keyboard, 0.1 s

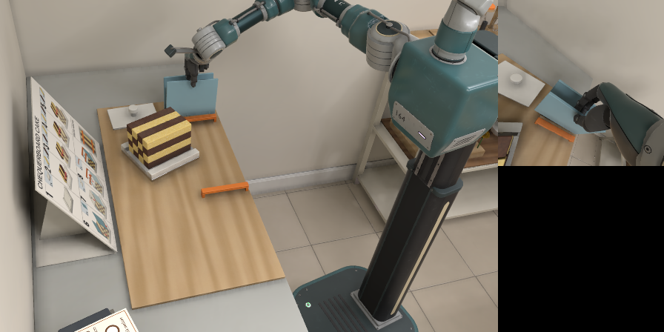R -81 968 1390, 0 100 1, -30 -1 95, 2, tips 15 39 125, 23 56 125, 6 56 126, -10 40 59, -21 40 54. Base. Camera 1128, 7 68 73, 100 -10 0

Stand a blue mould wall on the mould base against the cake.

> a3 r11 s3 q1 x2 middle 0 -1 -1 ring 0 1 0
